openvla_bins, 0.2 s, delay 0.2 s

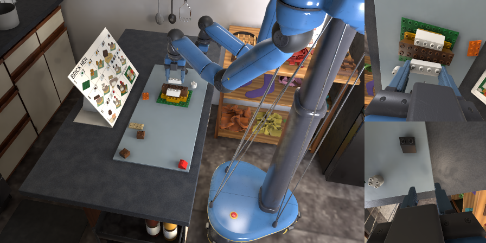R 110 -322 1632, -2 71 71, 19 -69 70, 41. L -34 -210 1477, -2 71 70, -99 -13 10, 62. Base. Camera 1910, 2 -71 -71

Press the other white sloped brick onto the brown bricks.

128 128 128 128 128 128 112 128 133 134 128 128 128 143 128 128 128
